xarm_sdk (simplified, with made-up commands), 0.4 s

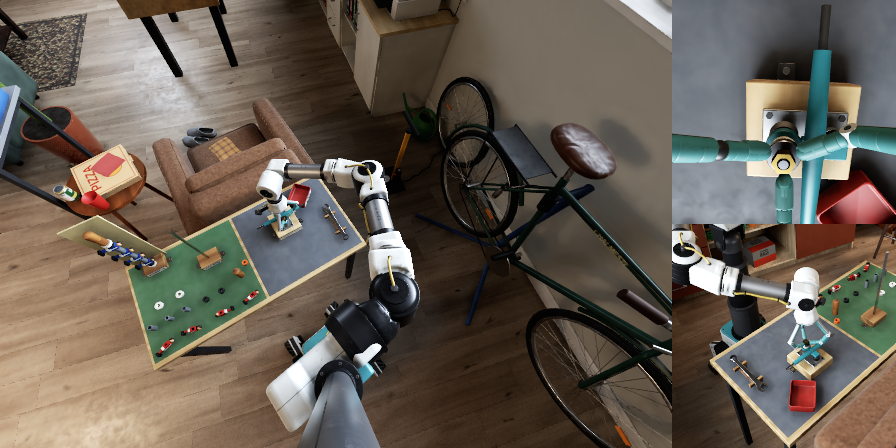R 586 -185 80, 0 0 -100, 82 -57 0, 24, tips 0 -19 167, 16 9 168, -16 10 167. Camera 37 -46 1166, 32 -26 -91, -63 -78 0
arm.set_servo_cartesian([585.8, -185.1, 80.5, -179.9, 0.1, 55.0])
arm.set_gripper_position(118)
arm.move_thumb(0.0, -18.8, 167.1)
arm.move_index(15.8, 9.3, 167.7)
arm.move_middle(-15.9, 9.5, 167.2)

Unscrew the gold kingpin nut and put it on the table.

arm.set_servo_cartesian([585.4, -184.4, 80.9, -179.7, 0.2, -3.9])
arm.set_gripper_position(119)
arm.move_thumb(0.0, -19.1, 167.8)
arm.move_index(15.8, 9.4, 167.6)
arm.move_middle(-16.0, 9.5, 167.2)
